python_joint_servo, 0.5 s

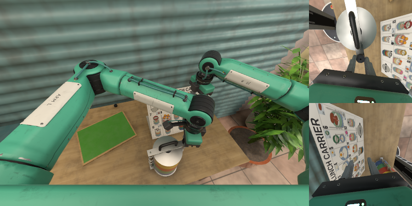R joints 79 47 -75 110 -95 99 130, 547 -216 282, 0 0 -100, -93 -38 0, 43. L joints 89 -2 -93 112 86 -87 -160, 341 -135 250, 1 -1 -100, 100 -7 1, 26. Torso joints 728. Base. Head 0 48. Camera 135 -3 717, 67 0 -74, 0 -100 0
right.servo_j([1.373, 0.814, -1.305, 1.924, -1.661, 1.729, 2.266])
right.gripper.move(0.043)
left.servo_j([1.545, -0.041, -1.628, 1.957, 1.506, -1.525, -2.787])
left.gripper.move(0.026)
torso.move(0.728)
base.move(0.000, 0.000, 0.000)
head.move(0.000, 0.836)

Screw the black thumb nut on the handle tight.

right.servo_j([1.372, 0.814, -1.305, 1.924, -1.661, 1.729, 2.265])
left.servo_j([1.545, -0.045, -1.611, 1.945, 1.528, -1.551, -2.455])
left.gripper.move(0.041)
